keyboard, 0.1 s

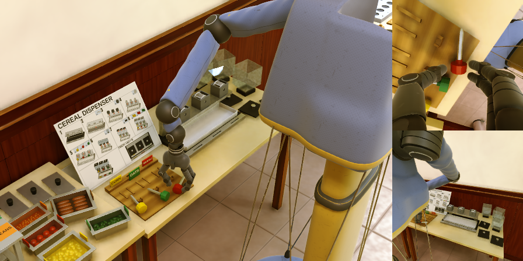R -66 1467 1577, 1 100 0, 96 -1 -30, 47, tips 0 -36 177, 15 34 178, -15 35 178. Base. Camera 1522, 1 60 80, 100 -1 0

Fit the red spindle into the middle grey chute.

> f4 s1 x9 thumb 0 1 0 index 0 -1 0 middle 0 -1 0
